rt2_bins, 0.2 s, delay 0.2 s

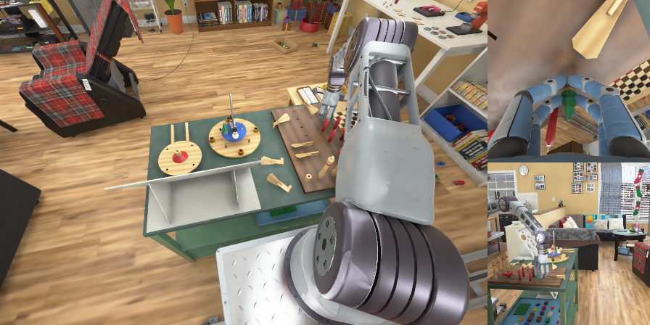R 849 -387 46, -10 -10 -99, 71 -71 0, 2, tips 18 -11 144, 18 7 143, -18 16 146, -18 -16 146. Base. Camera 230 174 703, 55 -13 -82, -22 -98 0

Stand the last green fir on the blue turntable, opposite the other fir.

0 128 129 137 128 128 128 253 128 128 128 128 128 128 128 128 128 128 128 128 128 128 128
